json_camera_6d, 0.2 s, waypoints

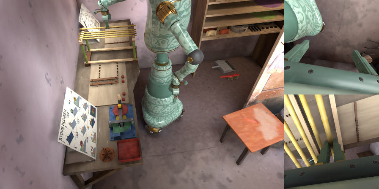R -311 -609 1862, 4 68 73, -6 -73 68, 10. L 246 14 1645, -2 65 76, 5 76 -65, 110. Base. Camera 2020, -4 -68 -73
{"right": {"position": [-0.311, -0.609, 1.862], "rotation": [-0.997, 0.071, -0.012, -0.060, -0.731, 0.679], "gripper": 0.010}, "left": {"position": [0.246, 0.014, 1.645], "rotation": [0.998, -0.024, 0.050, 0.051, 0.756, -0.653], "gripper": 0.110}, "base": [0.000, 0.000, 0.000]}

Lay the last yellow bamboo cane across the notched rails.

{"right": {"position": [-0.315, -0.604, 1.866], "rotation": [-0.997, 0.070, -0.011, -0.059, -0.731, 0.679], "gripper": 0.000}, "left": {"position": [0.246, 0.014, 1.645], "rotation": [0.998, -0.024, 0.050, 0.051, 0.756, -0.653], "gripper": 0.110}, "base": [0.000, 0.000, 0.000]}
